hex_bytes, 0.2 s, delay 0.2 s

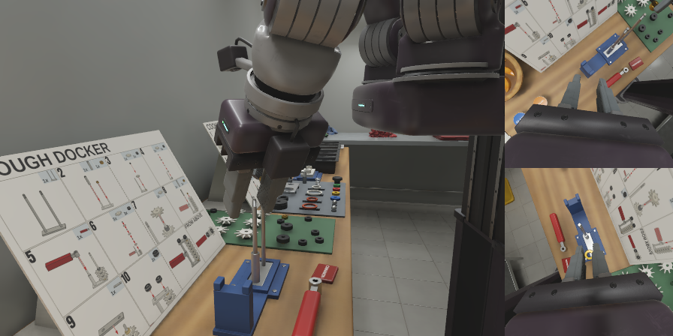R 19 130 615, -25 85 -47, -89 0 46, 17. L -5 113 378, -23 84 49, 91 1 42, 32. Base. Camera 326, 0 19 98, 100 2 0

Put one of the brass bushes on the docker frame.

801801811800800800DEF800800800800800800A87800800800
